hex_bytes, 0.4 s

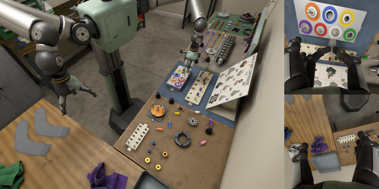R -322 522 385, 0 100 0, 68 0 73, 126, tips 0 -75 145, 23 74 147, 0 74 147, -23 74 147. L 319 763 859, -3 100 -5, 48 5 88, 4, tips 0 12 145, 23 -82 143, 0 -9 146, -23 -80 144. Base. Camera 1789, -5 78 62, 100 6 0

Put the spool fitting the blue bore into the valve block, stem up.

800800800800800800000800800800800800800800800800800800800B717478CB82780A8CEFFF80080080080083C81C80080080080080E801800800800
